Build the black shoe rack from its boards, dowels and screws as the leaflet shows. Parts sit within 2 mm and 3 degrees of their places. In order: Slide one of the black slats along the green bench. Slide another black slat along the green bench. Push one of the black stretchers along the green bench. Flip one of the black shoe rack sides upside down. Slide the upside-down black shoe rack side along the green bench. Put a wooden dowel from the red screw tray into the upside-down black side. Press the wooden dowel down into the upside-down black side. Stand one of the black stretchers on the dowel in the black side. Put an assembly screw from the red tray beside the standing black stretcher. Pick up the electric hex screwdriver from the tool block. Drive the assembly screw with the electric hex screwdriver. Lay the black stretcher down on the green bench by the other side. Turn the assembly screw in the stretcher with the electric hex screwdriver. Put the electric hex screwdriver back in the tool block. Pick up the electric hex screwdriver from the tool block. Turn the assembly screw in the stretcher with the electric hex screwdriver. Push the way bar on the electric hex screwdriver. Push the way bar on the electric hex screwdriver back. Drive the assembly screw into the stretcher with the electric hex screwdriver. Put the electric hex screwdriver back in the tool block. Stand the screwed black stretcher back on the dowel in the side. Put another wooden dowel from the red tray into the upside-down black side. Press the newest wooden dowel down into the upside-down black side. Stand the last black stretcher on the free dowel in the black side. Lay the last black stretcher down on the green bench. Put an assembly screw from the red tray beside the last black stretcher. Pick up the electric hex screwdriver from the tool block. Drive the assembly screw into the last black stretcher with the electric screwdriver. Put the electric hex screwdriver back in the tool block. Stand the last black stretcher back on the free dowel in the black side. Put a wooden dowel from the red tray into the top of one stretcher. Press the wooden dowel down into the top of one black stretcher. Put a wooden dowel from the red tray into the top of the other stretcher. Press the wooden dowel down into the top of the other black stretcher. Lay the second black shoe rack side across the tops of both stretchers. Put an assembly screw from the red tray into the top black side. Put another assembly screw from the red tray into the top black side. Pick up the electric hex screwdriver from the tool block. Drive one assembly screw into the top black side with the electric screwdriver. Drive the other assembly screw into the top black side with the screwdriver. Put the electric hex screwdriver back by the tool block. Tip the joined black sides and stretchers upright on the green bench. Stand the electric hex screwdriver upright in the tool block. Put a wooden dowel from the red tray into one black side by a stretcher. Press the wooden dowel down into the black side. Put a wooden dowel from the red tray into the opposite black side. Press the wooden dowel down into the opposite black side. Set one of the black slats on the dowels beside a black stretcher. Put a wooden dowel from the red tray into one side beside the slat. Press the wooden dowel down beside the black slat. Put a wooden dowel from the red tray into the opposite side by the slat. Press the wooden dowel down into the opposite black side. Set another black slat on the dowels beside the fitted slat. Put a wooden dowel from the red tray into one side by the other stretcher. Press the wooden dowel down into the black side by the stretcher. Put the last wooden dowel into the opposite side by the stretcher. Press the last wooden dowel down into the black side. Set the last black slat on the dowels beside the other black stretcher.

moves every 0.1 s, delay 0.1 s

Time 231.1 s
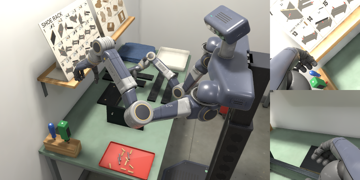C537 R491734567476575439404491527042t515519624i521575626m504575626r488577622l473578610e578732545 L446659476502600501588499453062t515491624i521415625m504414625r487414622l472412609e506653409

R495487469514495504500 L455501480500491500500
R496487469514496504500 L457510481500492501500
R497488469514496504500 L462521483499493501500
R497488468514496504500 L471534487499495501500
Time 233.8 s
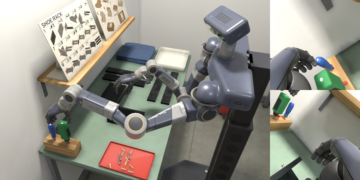C537 R484718525466594496407465490042t515519624i521575626m504575626r488577622l473578610e580734534 L411711459502600501595498470062t515491624i521415625m504414625r487414622l472412609e503675416

L501538501501500500500
L502537501e503517503
L502530501e502511503
L502520500
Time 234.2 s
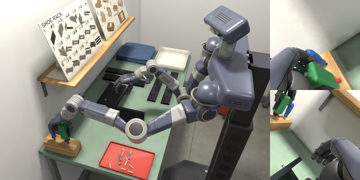C537 R484718525466594496407465490042t515519624i521575626m504575626r488577622l473578610e580734534 L411727460502600501595498470062t515491624i521415625m504414625r487414622l472412609e505683416

L502511501
L502504500
hold
hold
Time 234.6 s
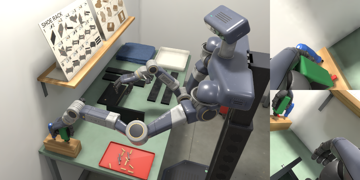C537 R484718525466594496407465490042t515519624i521575626m504575626r488577622l473578610e580734534 L411733460502600502595498470062t515491624i521415625m504414625r487414622l472412609e505686416

hold
Lt500495500i500505500m500505500r500505500l500505500
hold
Lt500495500i500505500m500505500r500505500l500505500
Lt500496500i500505500m500505500r500505500l500505500
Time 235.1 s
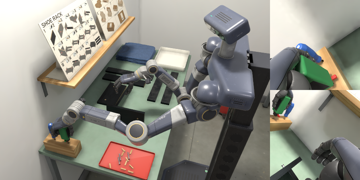C537 R484718525466594496407465490042t515519624i521575626m504575626r488577622l473578610e580734534 L411733460502600502595498470054t515487624i521419625m504419625r487418622l472417609e505686416

Lt500496500i500505500m500505500r500505500l500505500
Lt500496500i500505500m500505500r500505500l500505500
Lt500496500i500505500m500505500r500505500l500505500
Lt500496500i500505500m500505500r500506500l500505500
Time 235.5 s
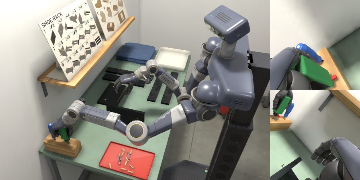C537 R484718525466594496407465490042t515519624i521575626m504575626r488577622l473578610e580734534 L411733460502600502595499470044t515483624i521424625m504424625r487424622l472423609e505686416

Lt499500500i501500500m500501500r500505500l500505500
Lt501482496i500509498m500505498
Lt503463487i500520495m500510496
Lt506451477i499528491m500515495
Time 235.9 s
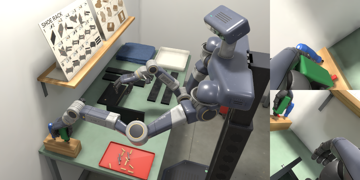C537 R484718525466594496407465490042t515519624i521575626m504575626r488577622l473578610e580734534 L411733460502600502595499470038t515479624i521426625m504426625r487430622l472428609e506686416

Lt506454478
L501499501t506453477i499531490m500519494r500503500l500503500
hold
hold
hold
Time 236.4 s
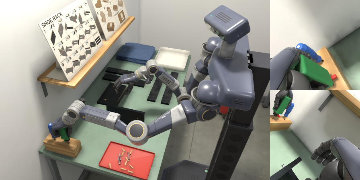C537 R484718525466594496407465490042t515519624i521575626m504575626r488577622l473578610e580734534 L411733460502600501595498470035t515477624i522427625m504426625r487432622l472431609e505686416

hold
L502493501
L502486501
L502473500
L504462500
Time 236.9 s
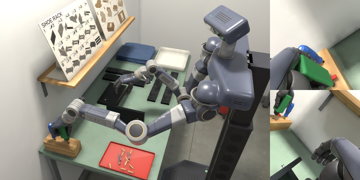C537 R483718525466594496407466490042t515519624i521575626m504575626r488577622l473578610e580734534 L411730460503600501595498470035t515477624i522427625m504426625r487433622l472431609e505685416

L505455500
L507457499
L516469496e502488486
L527481492
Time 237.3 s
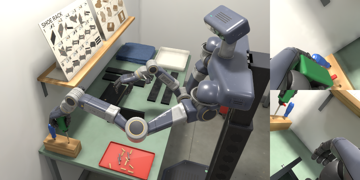C537 R484718525466594496407465490042t515519624i521575626m504575626r488577622l473578610e580734534 L413712459502600502595499470035t515477624i522427625m504426625r487433622l472431609e504678414

L539490488501500499500
L545496487504500498500
L538504493510499495500
L526511501515498492500
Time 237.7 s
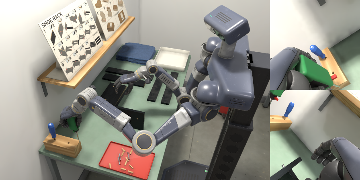C537 R484718524466594496407465490042t515519624i521575626m504575626r488577622l473578610e580734534 L429710454503600506596499470035t515477624i522427625m504426625r487433622l472431609e511682400

L517516506517497491500e511521494
L512517507517497492500e510520497
L511516506517498492500
L511516506517498492500
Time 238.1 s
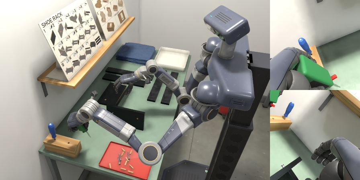C537 R483718525466594496407465490042t515519624i521575626m504575626r488577622l473578610e580734534 L436717457515594531596494473035t515477624i522427625m504426625r487433622l472431609e517692395

L512516506516497492500
L512516507516497492500
L511516508517497492500
L511517507517497492500t507453477i498531489m501519494
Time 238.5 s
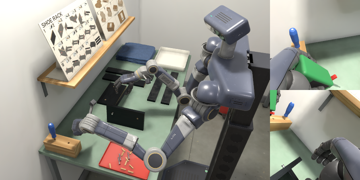C537 R484718524466594496407465490042t515519624i521575626m504575626r488577622l473578610e580734534 L441724461524580554596488475035t515477624i522427625m504426625r487433622l472431609e522703396

L511517507517498493500
L512517507517498493500e514520506
L512517507516497492500
L512517507516497492500
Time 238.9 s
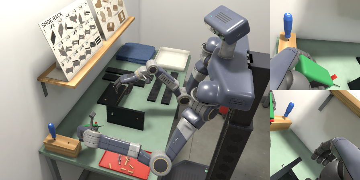C537 R484718525466594496407465490042t515519624i521575626m504575626r488577622l473578610e580734534 L446732465530560574595483475035t515477624i521427625m504426626r487433622l472431609e529713399

L512518508517498492500
L512518509517498492500
L512518509516497493500
L512517508516497493500
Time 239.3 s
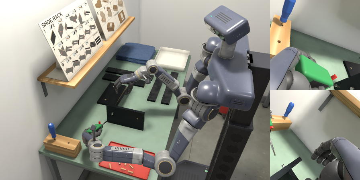C537 R484718525466594496407465490042t515519624i521575626m504575626r488577622l473578610e580734534 L451739469533536588594478474035t515477624i521427625m504426626r487433622l472431609e535721404

L512516508515498493500
L510514507512498494500
L507510505509498496500
L505505503506499497500
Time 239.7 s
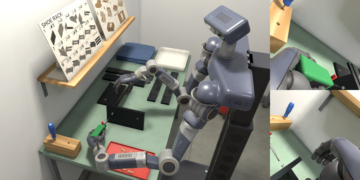C537 R484718525466594496407465490042t515519624i521575626m504575626r488577622l473578610e580734534 L455746472532513594593475472035t515477624i521427625m504426626r487433622l472431609e540727410

L503501502
hold
hold
hold
Rt516505501i501510500m500505501 Lt508453477
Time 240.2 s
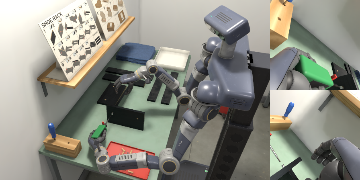C537 R484718524466594496407465490042t515519624i521575626m504575626r488577622l473578610e580734534 L455747473532509594592474472035t515477624i521427625m504426626r487433622l472431609e541728411

Rt541527493i502535495m500526503r499512501l498504499
Rt552549477i504554483m500549497r497537497l495514497
Rt536564460i504551476m501563482r496555485l491529489
Rt498564455m501547479r496551477l490536481
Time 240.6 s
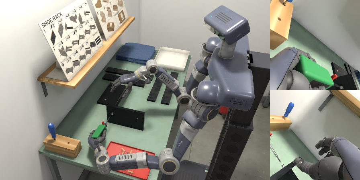C537 R484718525466594496407465490049t564552612i524619617m504613627r486601622l469587608e580734534 L455747472532509594592474472035t516477624i521427625m504426626r487433622l472431609e541728411

Rt486541470m501527480r498527484l493529481
Rt491517485i501506494m500507493r499510492l498510493
Rt498501500i497493507m500493505r500503497l500502498
Rt499485509i491464523m499457520r501478513l500492506
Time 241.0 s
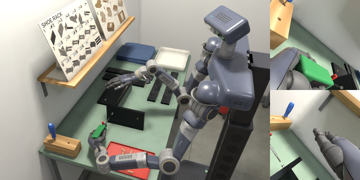C537 R484718525466594496407465490027t559602575i526640600m505649606r483640603l462618591e580734534 L455747472532509594592474472035t516477624i521427625m504426626r487433622l472431609e541728411

Rt489472514i490429527m500412504r504432515l504462514
Rt477460508i495421514m501409467r506405482l513429496
Rt467456495i500447502m502442450r506428454l515432466
Rt475468493i502476497m502481462r503468451l505460459
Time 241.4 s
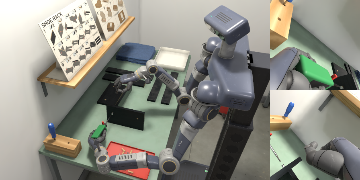C537 R484718525466594496407465490000t542570588i516564628m505552599r488555604l473561599e580734534 L455747472532509594592474472035t516477624i521427625m504426626r487433622l472431609e541728411

Rt486483495i500494499m501497486l505490474
Rr500499491l504500493
R500499499t498498499i500495499l501500495
R496501492t498498499r500500499l501501496
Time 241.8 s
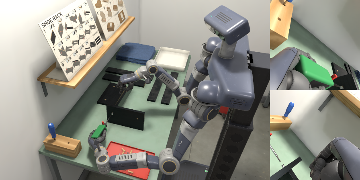C537 R484718524466594496407465490000t523546581i517552626m506544575r490540566l478538563e580734534 L455747472532509594592474472035t516477624i521427625m504426626r487433622l472431609e541728411

R490503484
R484505474501500500500
R479506466
R477507462
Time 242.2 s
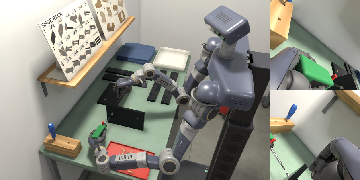C537 R478720516466594496407466490000t521544581i517548624m506544575r490540566l478539560e577733532 L455747473532509594592474472035t516477624i521427625m504426626r487433622l472431609e541728411

R477507462500500500500
R477507462
R477508462
R477511463
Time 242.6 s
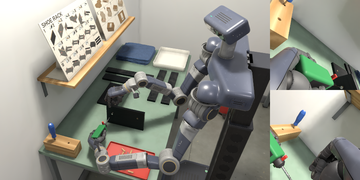C537 R466724498467594497406467489000t521544581i517548624m506544575r490540566l478539560e570729527 L455747472532509594592474472035t516477624i521427625m504426626r487433622l472431609e541728411

R479516467
R487521480
R496524493
R501518499
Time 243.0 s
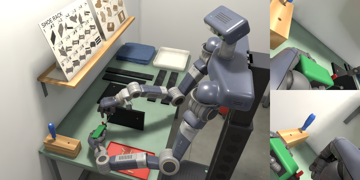C537 R458732487467594497406467489000t521544581i517548624m506544575r490540566l478539560e565725522 L455747472532509594592474472035t516477624i521427625m504426626r487433622l472431609e541728411

R501510501
hold
L502499500
R502499501
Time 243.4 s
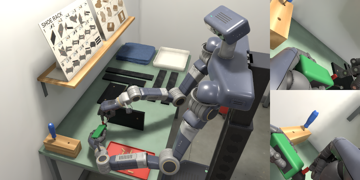C537 R458736487466594497406466490000t521544581i517548624m506544575r490540566l478539560e566726522 L455747473532509594592474472035t516477624i521427625m504426626r487433622l472431609e541728411

R502499501 Lt505453477
hold
R502501501
R502502500
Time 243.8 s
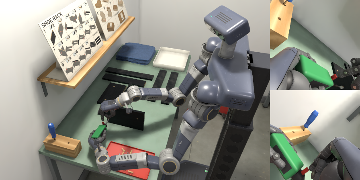C537 R458736487466594497407466490000t521544581i517548624m506544575r490540566l478539560e567726522 L455747472532509594592474472035t515477624i521427625m504426626r487433622l472431609e541728411

R503503500
R503503500
R503502500i500498500
R503503500
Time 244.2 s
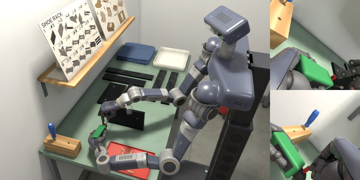C537 R459738486466594497407466490000t521544581i517548624m506544575r490540566l478539560e567727523 L455747472532509594592474472035t515477624i521427625m504426626r487433622l472431609e541728411

R503503499i500499500
R502504499i500501500
R502503500
R503503500 Lt509453478m501520493
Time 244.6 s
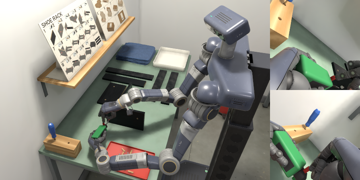C537 R459739486466594497406466490000t521544580i517547624m506544575r490540566l478539560e568727523 L455747472532510594592474472035t514477624i521427625m504426626r487433622l472431609e541728411

Ri500499500
hold
Ri500499500
hold
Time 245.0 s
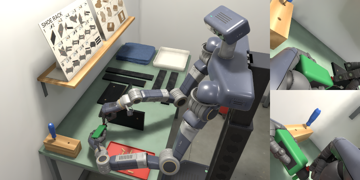C537 R460740486466594497406466490000t521544580i517547624m506544575r490540566l478539560e568727523 L455747472532509594592474472035t515477624i521427625m505426626r487433622l472431609e541728411

hold
R502487501
R504477504i500501500
R514476515
R526481528i500501500
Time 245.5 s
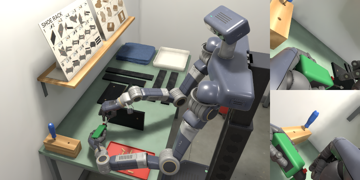C537 R460735486466594497407466490000t521544580i517547624m506544575r490540566l478539560e567727522 L455747472532509594592474472035t515477624i521427625m505426626r487433622l472431609e541728411

R535488536
R538493540i500502501
R539496541500501500500i500502501
R537498538
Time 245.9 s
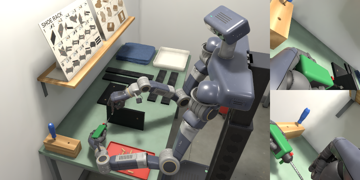C537 R473729501466594496407466490000t521544580i518546624m506544575r490540566l478539560e577733528 L455747473532509594592474472035t515477624i521427625m505426626r487433622l472431609e541728411

R527506528
R517515517 Lt508453477i499532488m500519493
R508515508
R503510503
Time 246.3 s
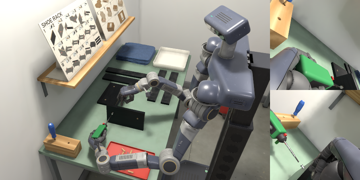C537 R485732513466594497407465490000t521544580i518548624m506544575r490540566l478539560e589738532 L455747472532509594592474472035t516477624i522427625m505426626r487433622l472431609e541728411

hold
hold
hold
R502502500
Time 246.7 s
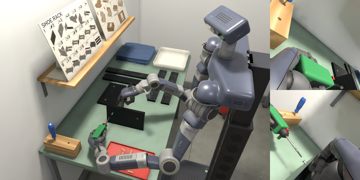C537 R485735513466594497407466490000t521544580i518548624m506544575r490540566l478539560e591738532 L455747472532509594592474472035t516477624i524427625m505426626r487433622l472431609e541728411

R501504500
R501505500
R502505501
R502506501i499501500
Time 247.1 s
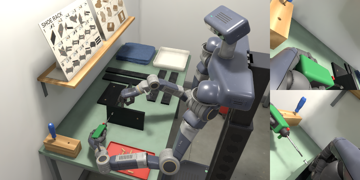C537 R485736513465594497407465490000t521544580i518548624m506544575r490540566l478539560e592738533 L455747472532509594592474472035t516477624i524427625m505426626r487433622l472431609e541728411

R501508501
R501509501
R501510502i499502501
Ri500501500
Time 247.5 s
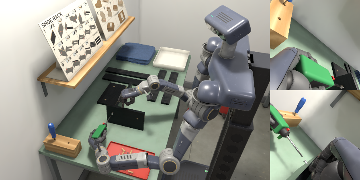C537 R485736513464593496407464490000t521544580i517547624m506544575r490540566l478539560e592738533 L456747472532509594592474472035t516477624i524427625m505426626r487433622l472431609e541728411

R502510501500500498500i499502501
Ri500501500
hold
Ri500499500 Lt508453477i496533487
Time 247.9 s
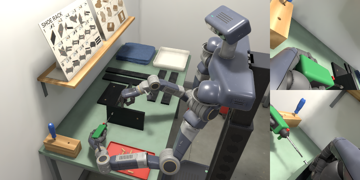C537 R485736513464593496407463491000t521544580i517548625m506544575r490540566l478539560e593738533 L456747472532509594592474472035t516477624i524427625m505426626r487433622l472431609e541728411

hold
R501511501i500498500
R501513502i500501500 Li499532488
R501515502i500501500
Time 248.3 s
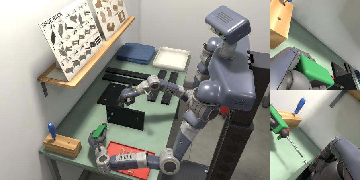C537 R485736513464593496407463491000t521544580i517547624m506544575r490540566l478539560e593738533 L456747472532509594592474472035t519477624i521427625m505427625r487433622l472431609e541728411

R501518502i500499500
R500520502i499500500
R500522502
R500523502i500501500
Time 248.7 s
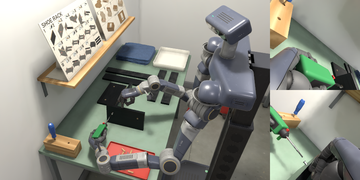C537 R485736513462592495408462491000t521544580i517547624m506544575r490540566l478539560e593739533 L456746472532509594592474472035t519477624i524427625m505427625r487433622l472431609e541728411

Ri499500500
Ri500499500
Ri499500500
Ri499503501 Lt504453477i496533487
R501523502
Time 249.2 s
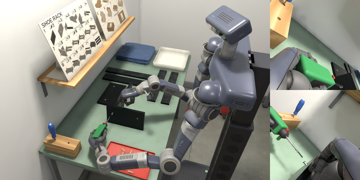C537 R485736513462592495408462491000t521544580i518546624m506544575r490540566l478539560e593739533 L456746472532509594592474472035t519477624i524427625m505427625r487433622l472431609e541728411

hold
Ri499503501 Lt503453477i502531489
Ri499503501 L499501503
Ri499504501 L499501506
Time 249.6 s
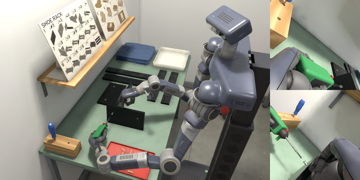C537 R485736513462592495408461491000t521544580i517547624m506544575r490540566l478539560e593739533 L456746472532509594592474472035t520477624i518427625m504428625r487433622l472431609e541728411

L500501506499500500500
L500501505t501453477
Ri499503501 L499501503
hold
